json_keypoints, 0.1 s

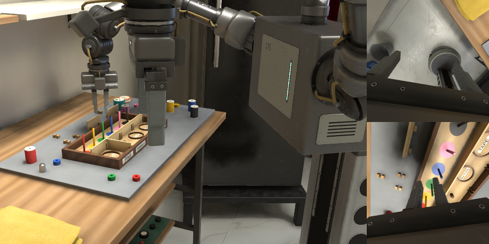R 572 -345 112, 0 1 -100, -100 -3 0, 22. L 499 405 352, 0 0 -100, 0 -100 0, 110. Camera 560 926 549, -19 -91 -36, -98 19 2
{"right": {"points": [572.0, -345.9, 231.7, 593.1, -344.3, 111.7, 551.3, -345.8, 111.6]}, "left": {"points": [498.8, 405.4, 471.6, 498.9, 340.3, 351.7, 498.8, 470.3, 351.6]}}

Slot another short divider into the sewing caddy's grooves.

{"right": {"points": [580.2, -369.9, 229.5, 600.6, -372.9, 109.5, 559.2, -367.1, 109.5]}, "left": {"points": [498.8, 405.3, 471.7, 498.8, 340.3, 351.7, 498.7, 470.3, 351.7]}}
